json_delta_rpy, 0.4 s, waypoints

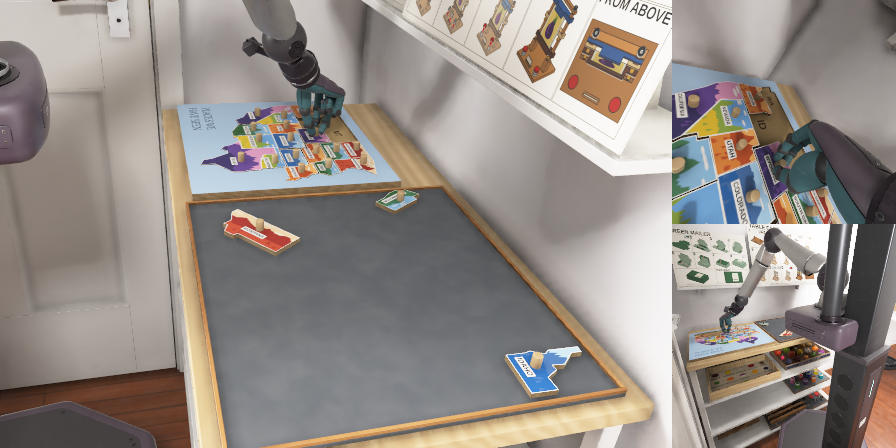R 638 251 32, 5 3 -100, 84 54 6, 4, tips 15 38 124, 24 55 125, 6 57 125, -10 43 56, -22 42 51. Base. Camera 165 -879 511, 37 79 -49, 92 -39 6

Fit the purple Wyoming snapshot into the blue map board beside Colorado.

{"arm": {"position": {"x": -1.3, "y": -0.8, "z": 0.1}, "grip": 0.09, "thumb": {"thumb_x": 0.0, "thumb_y": -3.3, "thumb_z": 0.1}, "index": {"index_x": 0.0, "index_y": 3.4, "index_z": 0.0}, "middle": {"middle_x": 0.0, "middle_y": 3.3, "middle_z": 0.1}, "ring": {"ring_x": -0.5, "ring_y": -0.5, "ring_z": 0.4}, "little": {"little_x": 0.7, "little_y": -0.9, "little_z": 0.8}}, "base": {"forward": -0.1, "left": -0.1, "turn_left": 0.0}}
